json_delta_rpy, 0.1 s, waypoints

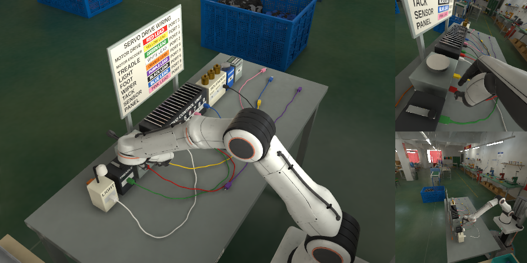R 744 -87 92, 30 -4 -95, -13 -99 0, 8, tips 20 45 176, 22 87 178, 10 63 90, -14 60 81, -31 59 73. Base. Camera 86 589 1095, 40 -62 -67, -85 -53 -1

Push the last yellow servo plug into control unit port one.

{"arm": {"position": {"x": -121.9, "y": 6.0, "z": 30.0}, "rotation": {"roll": 0.0, "pitch": -0.1, "yaw": 0.4}, "grip": 0.18, "thumb": {"thumb_x": 1.0, "thumb_y": -11.8, "thumb_z": 0.0}, "index": {"index_x": -0.8, "index_y": 12.3, "index_z": -0.7}, "middle": {"middle_x": -0.7, "middle_y": -1.4, "middle_z": 15.0}, "ring": {"ring_x": 0.0, "ring_y": -2.3, "ring_z": 11.2}, "little": {"little_x": 1.6, "little_y": -2.9, "little_z": 10.3}}, "base": {"forward": -0.4, "left": 0.7, "turn_left": 0.0}}
